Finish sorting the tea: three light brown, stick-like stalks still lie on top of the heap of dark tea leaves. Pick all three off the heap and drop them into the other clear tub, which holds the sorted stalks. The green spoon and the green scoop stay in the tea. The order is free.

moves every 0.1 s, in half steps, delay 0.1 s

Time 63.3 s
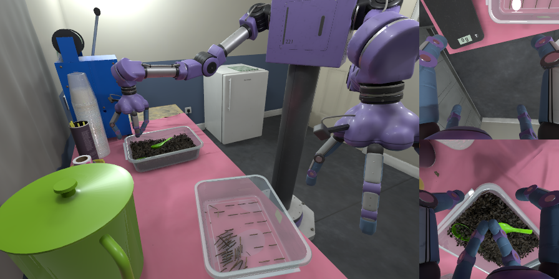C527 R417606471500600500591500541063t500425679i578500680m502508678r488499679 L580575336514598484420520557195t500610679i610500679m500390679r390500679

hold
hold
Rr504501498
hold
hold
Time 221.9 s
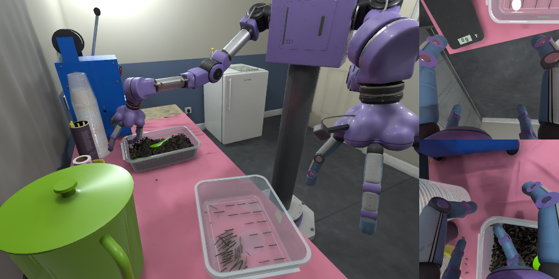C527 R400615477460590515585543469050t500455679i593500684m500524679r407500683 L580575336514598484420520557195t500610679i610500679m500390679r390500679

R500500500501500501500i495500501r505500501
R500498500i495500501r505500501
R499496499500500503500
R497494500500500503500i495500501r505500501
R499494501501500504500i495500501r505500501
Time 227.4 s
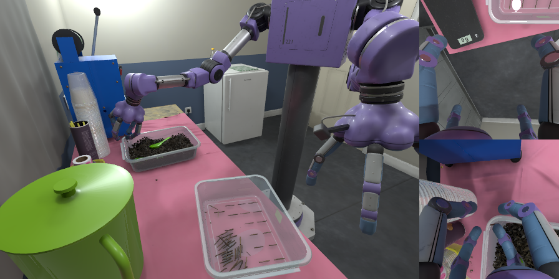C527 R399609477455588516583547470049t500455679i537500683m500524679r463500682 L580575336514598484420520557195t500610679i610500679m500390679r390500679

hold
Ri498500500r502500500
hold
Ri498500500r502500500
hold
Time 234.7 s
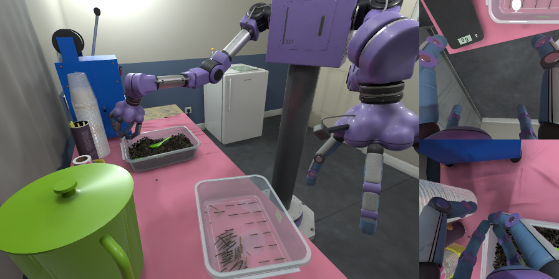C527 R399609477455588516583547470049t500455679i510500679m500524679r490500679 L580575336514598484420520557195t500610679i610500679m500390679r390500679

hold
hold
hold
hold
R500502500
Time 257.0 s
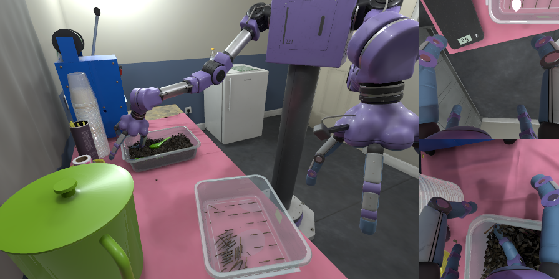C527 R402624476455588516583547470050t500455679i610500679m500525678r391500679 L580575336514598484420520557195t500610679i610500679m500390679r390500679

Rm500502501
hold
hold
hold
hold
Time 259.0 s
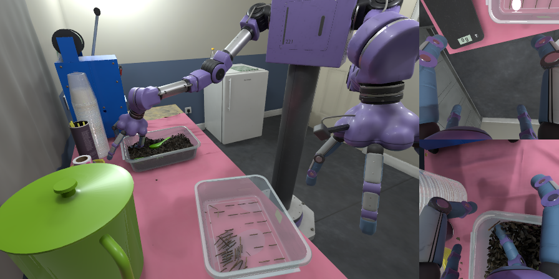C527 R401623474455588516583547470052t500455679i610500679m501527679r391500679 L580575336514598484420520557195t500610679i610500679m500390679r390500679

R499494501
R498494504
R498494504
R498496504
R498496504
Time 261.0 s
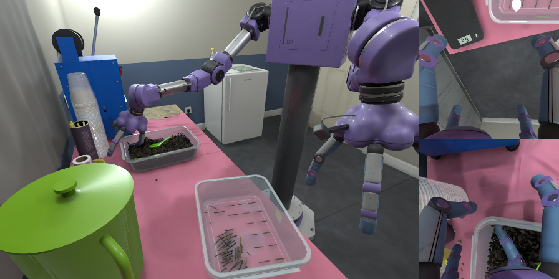C527 R400620477455588516583547470052t500455679i610500679m501527679r391500679 L580575336514598484420520557195t500610679i610500679m500390679r390500679

hold
hold
R501502499
hold
R503504500
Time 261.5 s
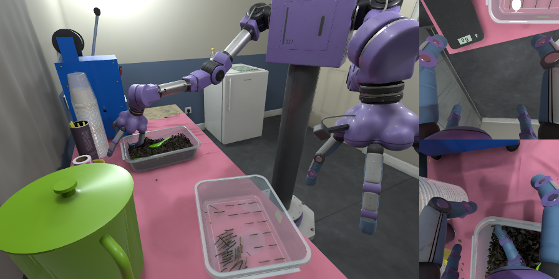C527 R400620477455588516583547470052t500455679i610500679m500527679r391500679 L580575336514598484420520557195t500610679i610500679m500390679r390500679

R503506500
R503510500
R501512499
R501512499
R501510499
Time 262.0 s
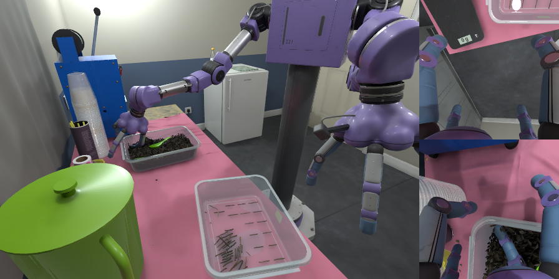C527 R401622477455588516583547470052t500455679i610500679m500527678r391500679 L580575336514598484420520557195t500610679i610500679m500390679r390500679

R503508500
R500508500
R500506500
hold
hold
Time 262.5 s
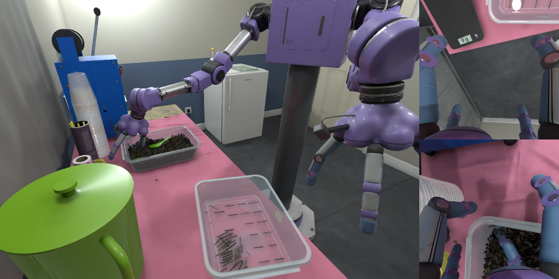C527 R401624476455588516583547470051t500455679i610500679m500526678r391500679 L580575336514598484420520557195t500610679i610500679m500390679r390500679

hold
hold
Rm500498500
hold
hold
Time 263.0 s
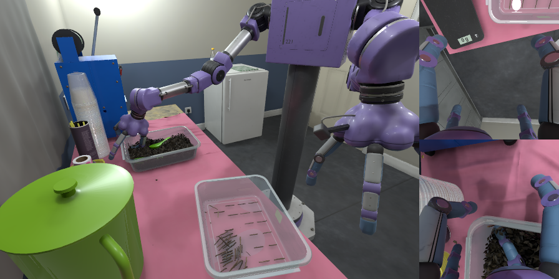C527 R401624476456588516583547470051t500455679i610500679m500526678r391500679 L580575336514598484420520557195t500610679i610500679m500390679r390500679

Rm501498500
hold
hold
hold
hold
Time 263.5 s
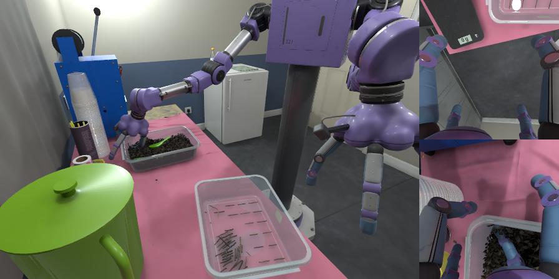C527 R401624476456588516583547470049t500455679i610500679m500524678r391500679 L580575336514598484420520557195t500610679i610500679m500390679r390500679

hold
hold
R499498501
R499496501
R499494501
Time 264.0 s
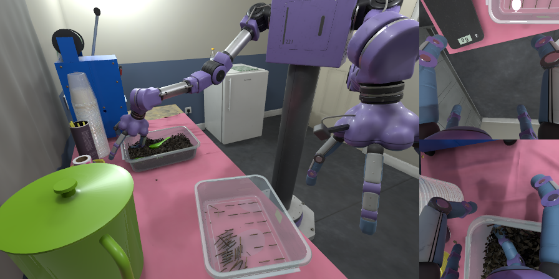C527 R401624476455588516583547470049t500455679i610500679m500523678r391500679 L580575336514598484420520557195t500610679i610500679m500390679r390500679

R497492500
R497492500
R497490500
R497490503
R497492503
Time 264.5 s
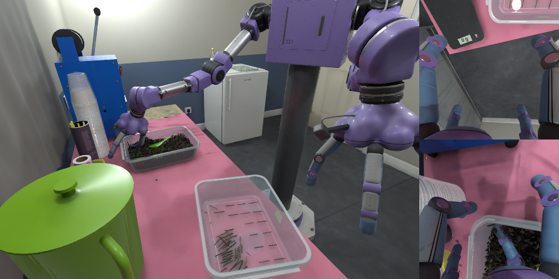C527 R401622477455588516583547470049t500455679i610500679m501524678r391500679 L580575336514598484420520557195t500610679i610500679m500390679r390500679

hold
hold
hold
Rm500498500
hold
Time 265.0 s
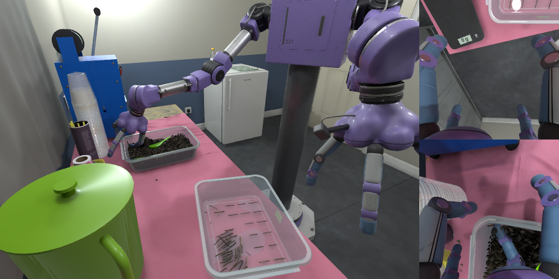C527 R401621477455588516583547470049t500455679i610500679m501524679r391500679 L580575336514598484420520557195t500610679i610500679m500390679r390500679

hold
hold
hold
R500500500
hold
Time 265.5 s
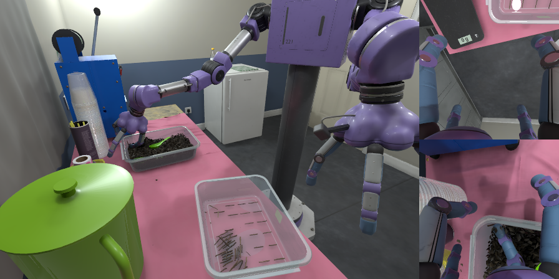C527 R401621477455588516583547470049t500455679i610500679m501524679r391500679 L580575336514598484420520557195t500610679i610500679m500390679r390500679

hold
hold
hold
R500498500
R497496500
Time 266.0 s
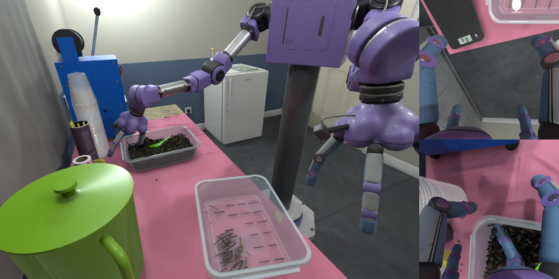C527 R401621477455588516583547470049t500455679i610500679m501524679r391500679 L580575336514598484420520557195t500610679i610500679m500390679r390500679

R497494500
R497492500
R499490501
R497488503
R496488501
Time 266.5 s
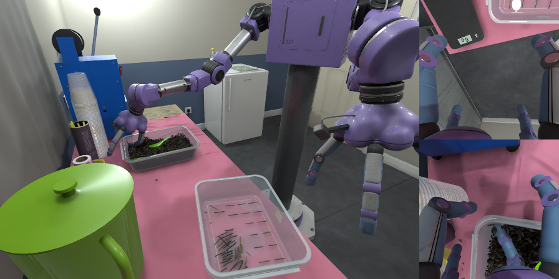C527 R400619477455588516583547470049t500455679i610500679m501524679r391500679 L580575336514598484420520557195t500610679i610500679m500390679r390500679

R496488501
R497490500
R499492501
R499494501
hold
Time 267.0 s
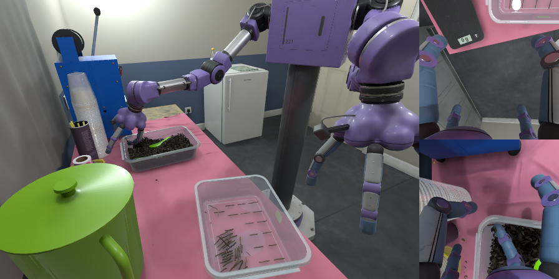C527 R400617477455588516583547470049t500455679i610500679m501524679r391500679 L580575336514598484420520557195t500610679i610500679m500390679r390500679

hold
hold
hold
R497496500
R497494500
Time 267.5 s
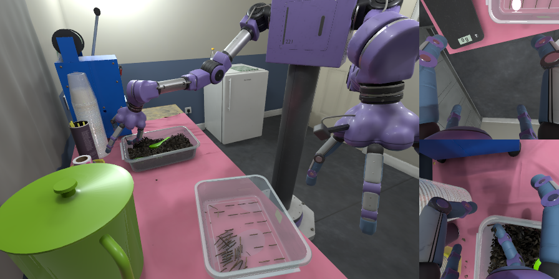C527 R399616477455588516583547470049t500455679i610500679m501524679r391500679 L580575336514598484420520557195t500610679i610500679m500390679r390500679

R497490500
R497490503
R497488503
R497490503
R496490501m500498500
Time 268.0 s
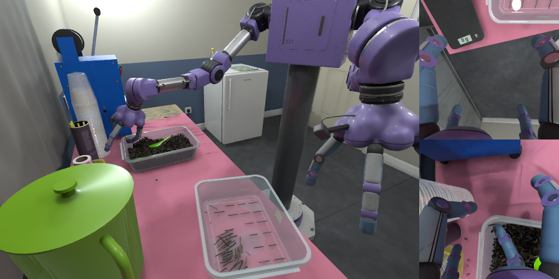C527 R399614477455588516583547470049t500455679i610500679m501524679r391500679 L580575336514598484420520557195t500610679i610500679m500390679r390500679

R497492500
R499492501
hold
R499498501
hold
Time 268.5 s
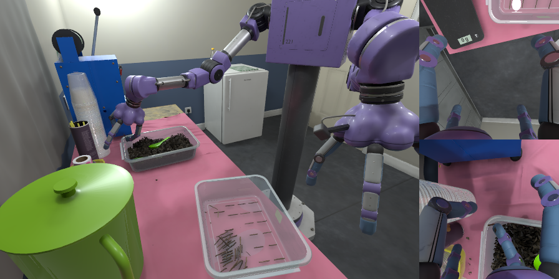C527 R398612478455588516583547470049t500455679i610500679m501524680r391500679 L580575336514598484420520557195t500610679i610500679m500390679r390500679

hold
hold
R499496501
R497494500
R497492500
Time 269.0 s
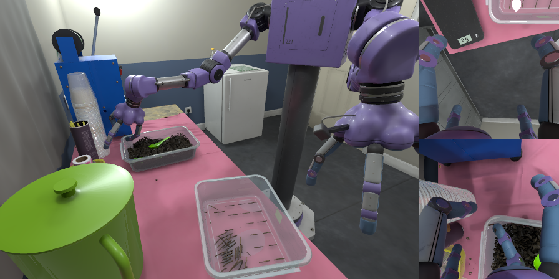C527 R398611478455588516583547470049t500455679i610500679m501524680r391500679 L580575336514598484420520557195t500610679i610500679m500390679r390500679

R499492501
R499492501
R499494501
R497496500
hold
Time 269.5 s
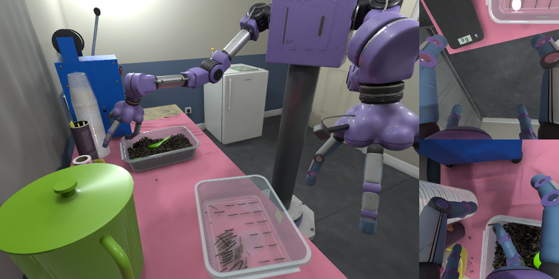C527 R398609478455588516583547470048t500455679i610500679m501523680r391500679 L580575336514598484420520557195t500610679i610500679m500390679r390500679

hold
R500500500
hold
hold
hold
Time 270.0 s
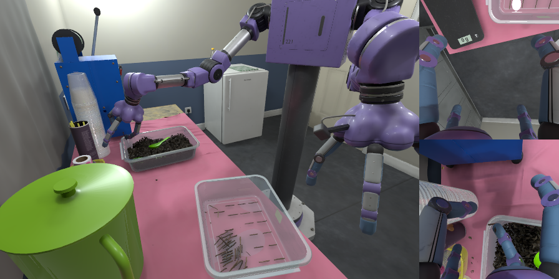C527 R398609478455588516583547470049t500455679i610500679m501523680r391500679 L580575336514598484420520557195t500610679i610500679m500390679r390500679

Ri496500501r504500501
hold
hold
Ri496500501r504500501
Ri496500501r504500501
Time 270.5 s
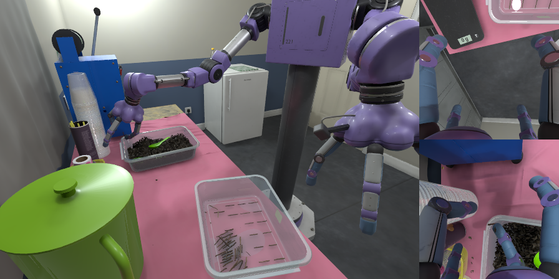C527 R398609478455588516583547470048t500455679i606500680m501523680r394500680 L580575336514598484420520557195t500610679i610500679m500390679r390500679

Ri496500501r504500501
Ri496500501r504500501
Ri496500501r504500501
Ri496500501r504500501
Ri496500501r504500501
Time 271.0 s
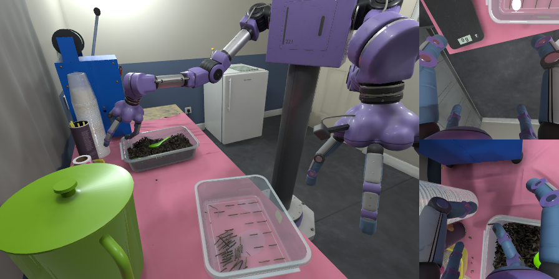C527 R398609478455588516583547470048t500455679i601500681m501523680r399500681 L580575336514598484420520557195t500610679i610500679m500390679r390500679

Ri496500501r504500501
Ri496500501r504500501
Ri496500501r504500501
Ri496500501r504500501
Ri496500501r504500501
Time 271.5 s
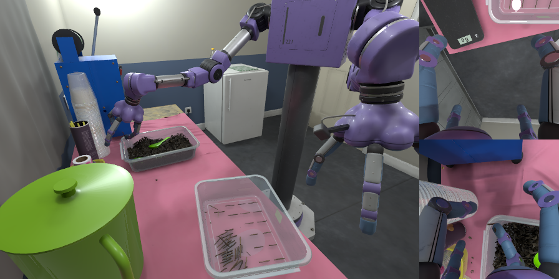C527 R398609478455588516583547470048t500455679i596500682m501523680r405500682 L580575336514598484420520557195t500610679i610500679m500390679r390500679

Ri496500501r504500501
Ri496500501r504500501
Ri496500501r504500501
Ri496500501r504500501
Ri496500501r504500501
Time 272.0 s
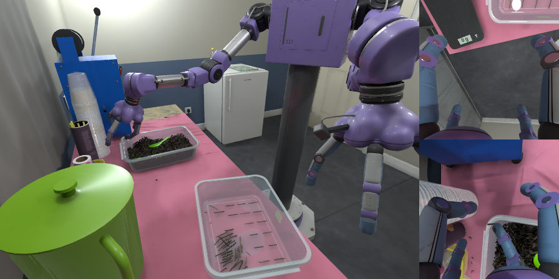C527 R398609478455588516583547470048t500455679i590500684m501523680r410500684 L580575336514598484420520557195t500610679i610500679m500390679r390500679

Ri496500501r504500501
Ri496500501r504500501
Ri496500501r504500501
Ri496500501r504500501
Ri496500500r504500500
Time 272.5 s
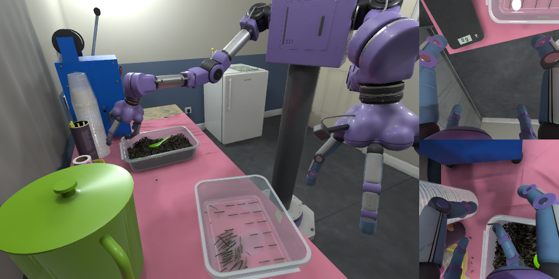C527 R398609478455588516583547470048t500455679i585500685m501523680r416500685 L580575336514598484420520557195t500610679i610500679m500390679r390500679

Ri496500500r504500500
Ri496500500r504500500
Ri496500500r504500500
Ri496500500r504500500
Ri496500500r504500500
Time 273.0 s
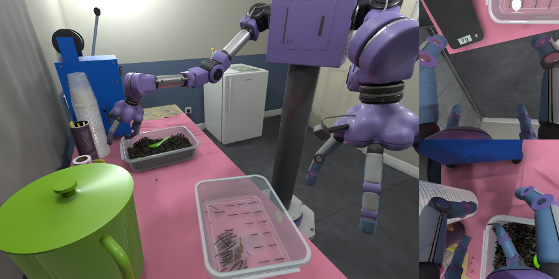C527 R398609478455588516583547470048t500455679i579500685m501523680r421500686 L580575336514598484420520557195t500610679i610500679m500390679r390500679

Ri496500500r504500500
Ri496500500r504500500
Ri496500500r504500500
Ri496500500r504500500
Ri496500500r504500500
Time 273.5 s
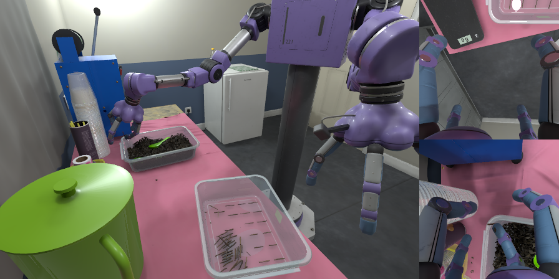C527 R398609478455588516583547470048t500455679i573500685m501523680r427500685 L580575336514598484420520557195t500610679i610500679m500390679r390500679

Ri496500500r504500500
Ri496500500r504500500
Ri496500500r504500500
Ri496500500r504500500
Ri496500500r504500500
